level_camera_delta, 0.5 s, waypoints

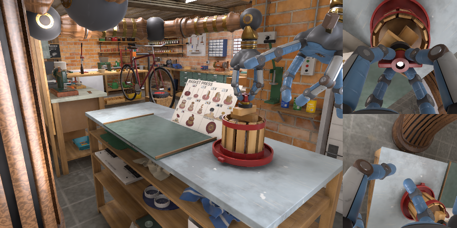R 296 111 539, -45 89 -7, -14 1 99, 27, tips 0 -24 179, 146 0 158, 0 23 179, -146 0 157. L 295 175 900, 0 100 0, 51 0 -86, 31, tips 0 27 179, 26 1 180, 0 -24 179, -24 0 180. Base. Camera 439, 0 27 96, 100 2 0

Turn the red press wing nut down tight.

R500500500500500500499t500501501i499500500m500500500r500500500 L501501500500539500482t500484493i482500490m501518490r517501489 B500500500
